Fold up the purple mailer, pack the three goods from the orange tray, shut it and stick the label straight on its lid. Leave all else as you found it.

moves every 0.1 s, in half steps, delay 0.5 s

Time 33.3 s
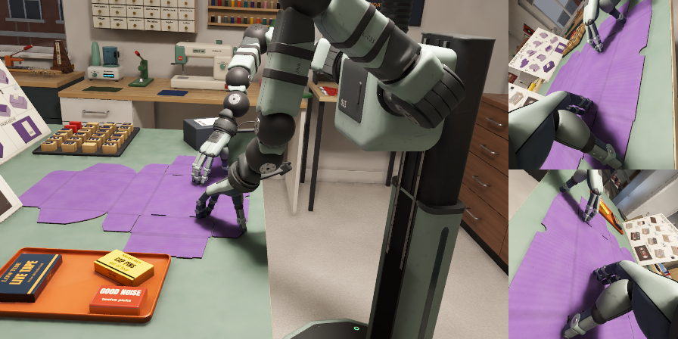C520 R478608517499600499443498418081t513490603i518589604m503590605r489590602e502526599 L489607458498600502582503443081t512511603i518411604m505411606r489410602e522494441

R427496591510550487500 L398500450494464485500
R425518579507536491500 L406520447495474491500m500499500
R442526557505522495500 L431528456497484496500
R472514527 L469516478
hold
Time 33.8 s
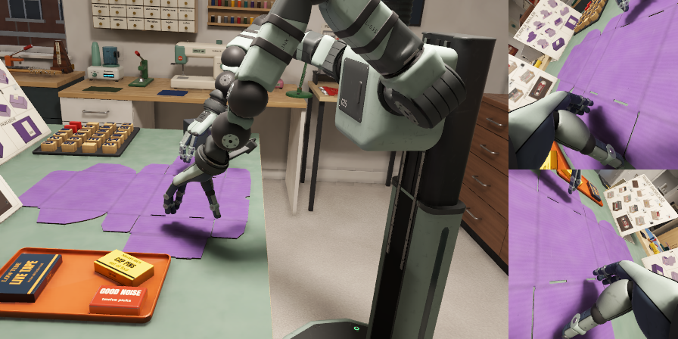C520 R466598536509600504416510446081t513490603i518589604m503590605r489590602e508519605 L469597448510599498594489468081t512510603i518411604m503412606r489410602e523491448

R506496501502500502500
L504496499
hold
Lm500501500
Li498500500m500513500r500507501
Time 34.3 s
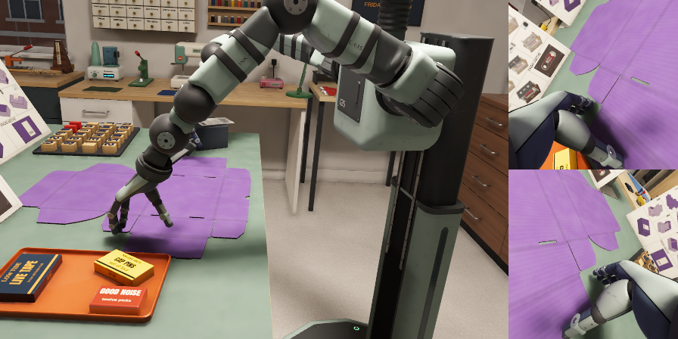C520 R452602551517598505407518468081t513490603i518589604m503590605r489590602e508520604 L451601439518598497597482485081t512511603i518411604m503410605r489410602e517501445

Li497500500m501540488r500532497
L504498501i496500500m501547471r501553476
Lm502538460r502548460
Li498500500m501517468r502526457
Lr501506474
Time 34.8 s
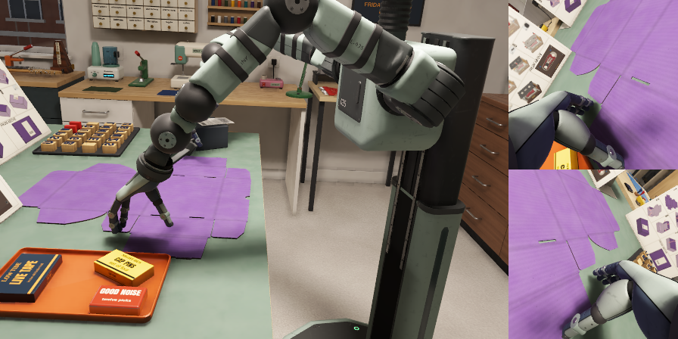C520 R452601551516598506407517468081t513490603i518589604m503590605r489590602e507520604 L452601439517598497597483485081t512511603i518411604m503411605r489410602e517501445

Lr501499490
Lm500501498r500500496
Rm500499500 Lr500500498
R502498498i498500500m500487500r500493501 Lm500500499
Ri497500500m500460488r500468497
